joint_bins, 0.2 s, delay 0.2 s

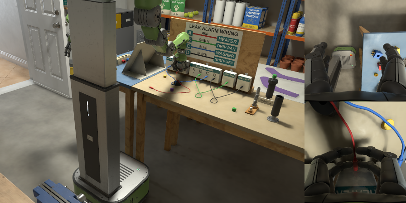R joints -9 40 3 54 139 120 59, 630 -112 52, -1 0 -100, 2 100 0, 5, tips 18 -12 129, 18 9 129, -18 13 129, -18 -13 129. L joints 69 -16 77 48 127 139 -125, 235 589 129, 0 0 -100, 100 -6 0, 126, tips 18 74 147, 18 -74 147, -18 -74 147, -18 74 147. Torso joints 765. Base. Camera -1019 -1007 746, 73 50 -46, 58 -81 5

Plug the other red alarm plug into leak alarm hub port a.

126 99 150 155 106 162 90 44 128 129 129 128 127 128 128 128 128 128 130 128 128 128 128 128 128 128 128 255 128 128 128 128 128 128 128 128 128 128 128 128 128 128 128 128
